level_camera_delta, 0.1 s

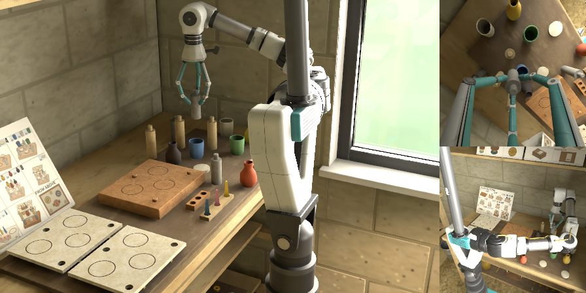R -94 676 1889, 0 100 1, -18 1 -98, 28, tips 0 -20 199, 18 11 199, -18 11 199. Base. Camera 887, -1 41 91, 100 2 0

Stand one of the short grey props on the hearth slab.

R482504429499500500485t500512496i483490494m518489493
